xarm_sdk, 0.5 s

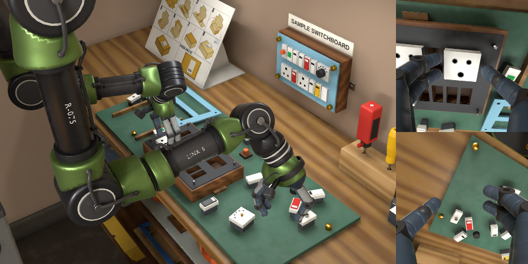R 457 -312 165, 0 0 -100, -53 85 0, 56, tips 0 -37 146, 12 36 147, -12 36 147. L 441 178 83, 0 -2 -100, 1 100 -2, 53, tips 0 35 145, 12 -35 147, -12 -35 147. Base. Camera -122 -948 1006, 41 69 -59, 84 -55 -6
right.set_servo_cartesian([456.5, -312.2, 164.9, 180.0, 0.0, -148.1])
right.set_gripper_position(378)
right.move_thumb(0.0, -37.4, 145.5)
right.move_index(11.5, 35.7, 146.6)
right.move_middle(-11.5, 35.7, 146.6)
left.set_servo_cartesian([441.1, 177.6, 83.4, -178.7, -0.3, 179.7])
left.set_gripper_position(357)
left.move_thumb(0.0, 34.9, 144.8)
left.move_index(11.5, -35.3, 146.7)
left.move_middle(-11.5, -35.0, 146.9)
base.move(0.0, 0.0, 0.0)

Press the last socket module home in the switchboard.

right.set_servo_cartesian([456.4, -312.2, 164.9, 179.9, 0.0, -148.2])
right.set_gripper_position(381)
left.set_servo_cartesian([440.8, 137.2, 91.8, -175.9, -0.3, 179.7])
left.set_gripper_position(397)
left.move_thumb(0.0, 38.3, 145.8)
left.move_index(11.5, -37.7, 146.7)
left.move_middle(-11.5, -37.6, 146.9)
base.move(0.0, 0.1, 0.0)
